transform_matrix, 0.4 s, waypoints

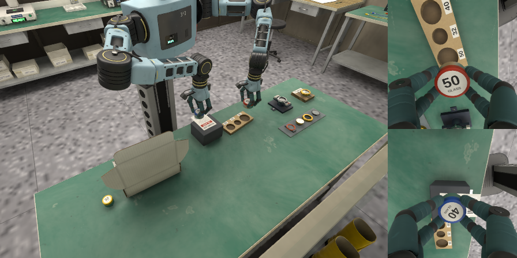R 361 -123 173, -1 0 -100, -98 18 0, 22, tips 19 -19 130, 19 19 131, -19 19 131, -19 -20 131. L 454 156 115, 0 0 -100, -89 45 0, 37, tips 19 26 130, 19 -27 131, -19 -27 131, -19 27 131. Base. Camera 819 -651 752, -48 52 -70, 74 67 -1
right matrix: -0.177 -0.984 -0.005 0.361 -0.984 0.177 -0.003 -0.123 0.004 0.005 -1.000 0.173; gripper: 0.022; thumb: 0.019 -0.019 0.130; index: 0.019 0.019 0.131; middle: -0.019 0.019 0.131; ring: -0.019 -0.020 0.131
left matrix: -0.455 -0.891 0.003 0.454 -0.891 0.455 -0.001 0.156 -0.001 -0.003 -1.000 0.115; gripper: 0.037; thumb: 0.019 0.026 0.130; index: 0.019 -0.027 0.131; middle: -0.019 -0.027 0.131; ring: -0.019 0.027 0.131
base: 0.000 0.000 0.000

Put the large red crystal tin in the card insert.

right matrix: -0.158 -0.987 0.004 0.413 -0.988 0.158 -0.002 -0.028 0.001 -0.005 -1.000 0.142; gripper: 0.007; thumb: 0.018 -0.011 0.128; index: 0.022 0.004 0.125; middle: -0.016 0.005 0.126; ring: -0.016 -0.004 0.125
left matrix: -0.365 -0.931 -0.004 0.395 -0.931 0.365 0.002 0.174 0.000 0.004 -1.000 0.115; gripper: 0.022; thumb: 0.019 0.016 0.128; index: 0.020 -0.010 0.126; middle: -0.018 -0.010 0.126; ring: -0.018 0.011 0.126
